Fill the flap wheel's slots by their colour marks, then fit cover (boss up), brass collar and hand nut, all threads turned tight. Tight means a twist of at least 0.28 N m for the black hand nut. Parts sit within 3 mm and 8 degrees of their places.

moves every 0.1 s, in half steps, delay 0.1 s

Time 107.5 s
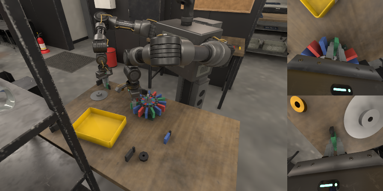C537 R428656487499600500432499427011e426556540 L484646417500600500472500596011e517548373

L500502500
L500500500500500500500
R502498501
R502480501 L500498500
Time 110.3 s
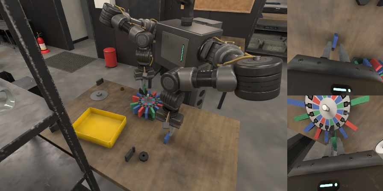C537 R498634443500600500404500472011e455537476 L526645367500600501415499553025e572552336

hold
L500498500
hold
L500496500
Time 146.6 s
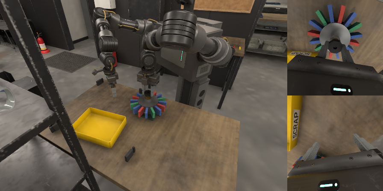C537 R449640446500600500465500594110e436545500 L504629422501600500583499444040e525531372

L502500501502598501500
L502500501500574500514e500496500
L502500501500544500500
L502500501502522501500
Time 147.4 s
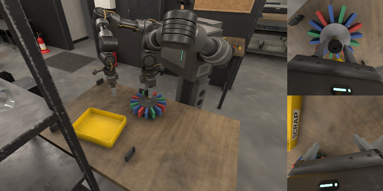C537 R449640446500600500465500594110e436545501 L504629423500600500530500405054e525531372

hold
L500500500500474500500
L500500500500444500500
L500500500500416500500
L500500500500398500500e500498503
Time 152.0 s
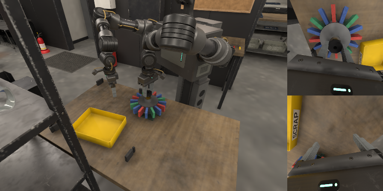C537 R449640446500600500465500594110e436545500 L504629423500600500423500437040e525533371

L500500500500614500500
L500500500500614500500
L500500500500614500500e500496503
L500500500500614500500
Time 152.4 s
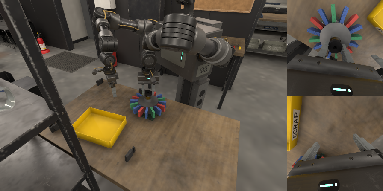C537 R449640446500600500465500594110e436545500 L504629423500600500401500511040e525533371

L500500500500614500500
L498500499500614500500
L498500499500616500500e500496503
L498500499499614502500
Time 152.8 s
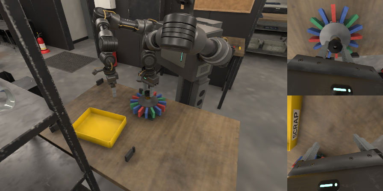C537 R449640446500600500465500594110e436545500 L504629423500600500438500578040e525533371

L498500499499614502500
L498500499500614500500
L499500502500614500500e500496503
L499500502499616502500
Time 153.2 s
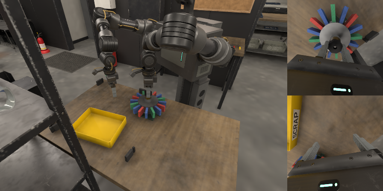C537 R449640446500600500465500594110e436545500 L504629423500600500511500599040e525533371

L499500502500614500500
L499500502500614500500e500496503
L499500502500614500500
L499500502500614500500
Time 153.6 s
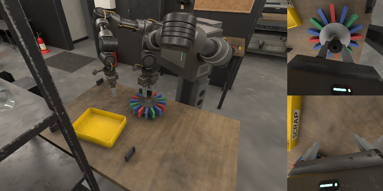C537 R449640446500600500465500594110e436545500 L504629422500600500579500562040e525532372

L499500502500614500500
L499500502500614500500e499498502
L500500503500616500500
L500500503500614500500e500494503
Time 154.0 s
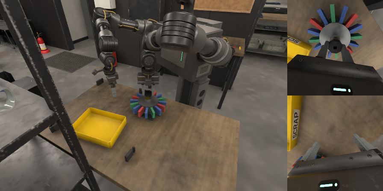C537 R449640446500600500465500594110e436545501 L504629422500600500599500487040e525532372

L500500503500614500500
L502500501500610500500
L502500501500594500500
L502500501500570500514e502496501
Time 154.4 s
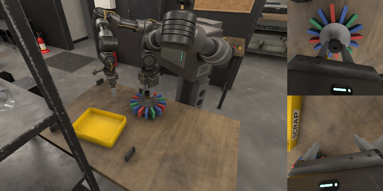C537 R449640446500600500465500594110e436545501 L504629422500600500562500421040e525531372

L502500501500542500500
L502500501500520500500
hold
L500500500500502500500
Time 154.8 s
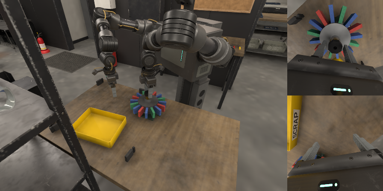C537 R449640446500600500465500594110e436545501 L504629423500600500531500405054e525531372

hold
hold
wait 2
L500500500500474500500
L500500500500444500500
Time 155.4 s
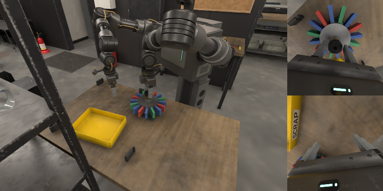C537 R449640446500600500465500594110e436545501 L504629423500600500530500405054e525531372

L500500500500414500500
L500500500500398500500e500500497
L500500500500390500500
L500498500500386500500
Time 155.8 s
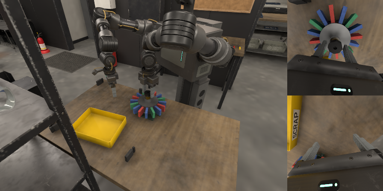C537 R449640446500600500465500594110e436545501 L504629423500600500574500432054e525532372

L500500500500386500500e501500498
L500500500500386500500
L500500500500386500500
L502498501500386500500e501500498
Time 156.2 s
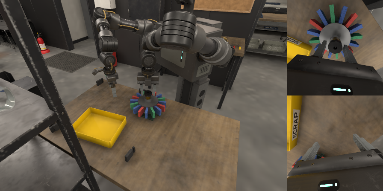C537 R449640446500600500465500594110e436545500 L504629423501600500600499505054e525532372

L500500500500386500500
L500500500499386502500
L500500500499386502500e500500497
L502500501500386500500
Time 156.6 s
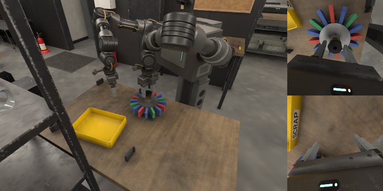C537 R449640446500600500465500594110e436545501 L504629423500600500567500574054e525533372

L500500500500384500500
L500500500500384500500e501498498
L500500500500386500500
L500500500500388500500
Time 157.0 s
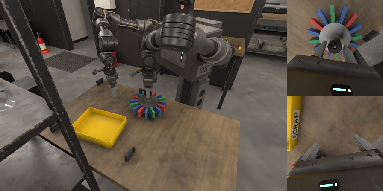C537 R449640446500600500465500594110e436545500 L504629423500600500493500600054e525533371

L500500500500386500500
L500500500500386500500e501498498
L502500501500386500500
L502498501500388500500
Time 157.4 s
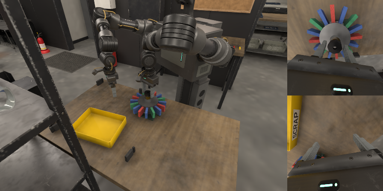C537 R449640446500600500465500594110e436545500 L504629423500600500424500566054e525533371

L500498500500386500500
L500500500500386500500e500498503
L500500500500386500500
L500500500500388500500
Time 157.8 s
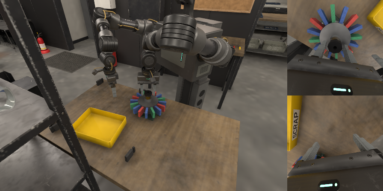C537 R449640446500600500465500594110e436545500 L504629423500600500400500492054e525533371

L500500500500386500500
L500500500500390500500e499498502
L500500500500408500500
L500500500500432500460
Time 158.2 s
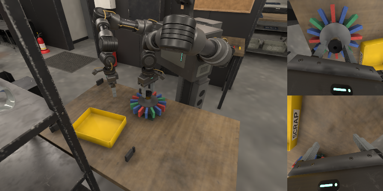C537 R449640446500600500465500594110e436545501 L504629423500600500435500424054e525533371

L502500501500458500460
L500500500500478500460
L500500500500492500460
L500500500500498500460
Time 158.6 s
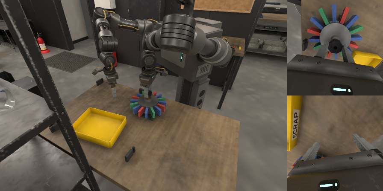C537 R449640446500600500465500594110e436545500 L504629423500600500464499407040e524533371

hold
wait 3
L500500500500528500500
L500500500500556500500
L500500500500586500500e502496501
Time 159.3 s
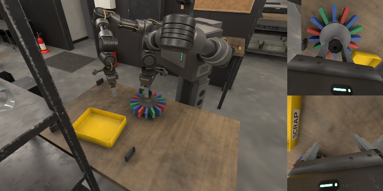C537 R449640446500600500465500594110e436545500 L504629423500600500460499408040e524533371

L500500500500602500500
L500500500500610500500
L500500500500614500500
L500500500500614500500e502496501
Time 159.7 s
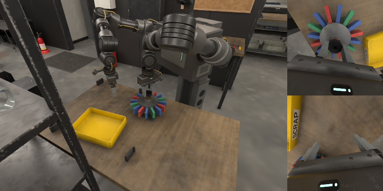C537 R449640446500600500465500594110e436545500 L504629423500600500412500453040e525533371

L500500500500616500500
L500500500500614500500
L500500500500616500500
L500500500500616500500e501494506
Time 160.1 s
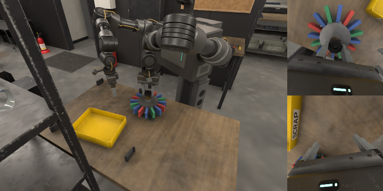C537 R449640446500600500465500594110e436545500 L504629423500600500404500529040e525533371

L500500500500616500500
L500500500500614500500
L500500500500614500500
L500500500500614500500
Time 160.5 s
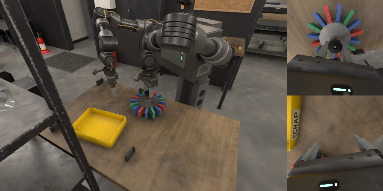C537 R449640446500600500465500594110e436545500 L504629423500600501454499589040e525533371

L500500500499614502500e499494504
L500500500499614502500
L499500502499616502500
L499500502499616502500
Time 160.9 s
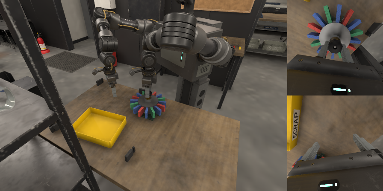C537 R449640446500600500465500594110e436545500 L504629422500600501531499595040e525532371

L499500502499614502500e499496504
L499500502499614502500
L499500502500614500500
L499500502500614500500e500496503
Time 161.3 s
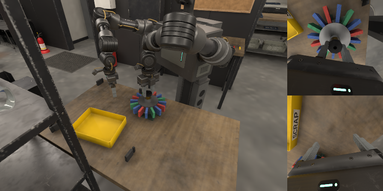C537 R449640446500600500465500594110e436545500 L504629422501600500589499545040e525532372

L499500502500614500500
L499500502500616500500
L500500503502614501500e501498498
L502500501502616501500
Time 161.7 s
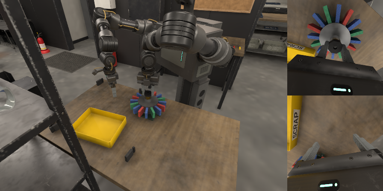C537 R449640446500600500465500594110e436545501 L504629422501600500595499468040e525532372

L502500501500612500500
L502500501500594500500
L502500501500570500514e502496501
L502500501500542500500
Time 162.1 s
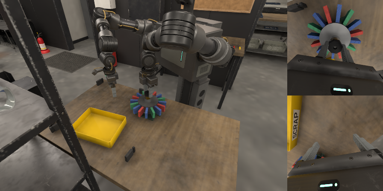C537 R449640446500600500465500594110e436545501 L504630422500600499548499412040e525532372

L502500501500520500500
hold
hold
hold
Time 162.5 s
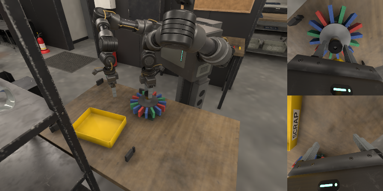C537 R449640446500600500465500594110e436545501 L504630423500600499530499405054e525531373

hold
L500500500500474500500
L500500500500446500500
L500500500502416501500
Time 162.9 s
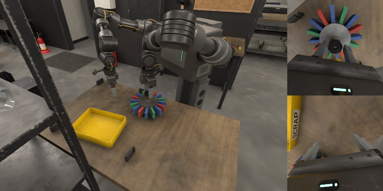C537 R449640446500600500465500594110e436545501 L504630423500600499540499408054e525531373

L500498500502398501500e503496500
L500498500500388500500
L500498500500386500500
L500500500500386500500
